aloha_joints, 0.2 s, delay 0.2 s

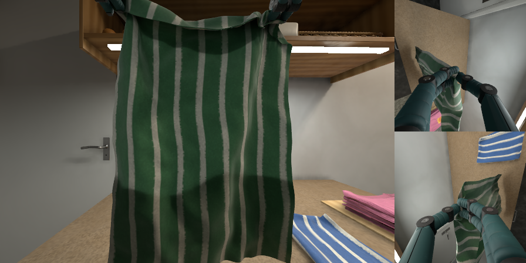R joints 121 66 -57 109 91 -103 -109, 435 -148 1334, 65 -1 -76, -76 0 -65, 0, tips 0 -9 145, 12 3 146, -12 5 146. L joints 123 65 -56 107 -87 104 69, 433 145 1348, 65 0 -76, 76 -1 65, 0, tips 0 -1 144, 12 -10 148, -12 -16 145. Torso joints 487. Base. Head 0 0. Camera 198 0 1117, 100 0 0, 0 -100 0
[2.148, 1.141, -0.985, 1.862, -1.525, 1.813, 1.209, 0.00, 0.000, -0.001, 0.144, 0.012, -0.010, 0.148, -0.012, -0.016, 0.145, 2.118, 1.150, -0.987, 1.907, 1.597, -1.804, -1.902, 0.00, 0.000, -0.009, 0.145, 0.012, 0.003, 0.146, -0.012, 0.005, 0.146, 0.487, 0.000, 0.000, 0.000, -0.001, 0.000]

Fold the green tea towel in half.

[2.343, 1.198, -1.142, 1.864, -1.199, 1.829, 1.261, 0.00, 0.000, -0.016, 0.135, 0.012, 0.008, 0.140, -0.012, -0.010, 0.143, 2.290, 1.202, -1.110, 1.912, 1.919, -1.827, -1.843, 0.00, 0.000, 0.007, 0.137, 0.012, -0.009, 0.140, -0.012, -0.007, 0.140, 0.487, 0.000, 0.000, 0.000, -0.001, 0.000]
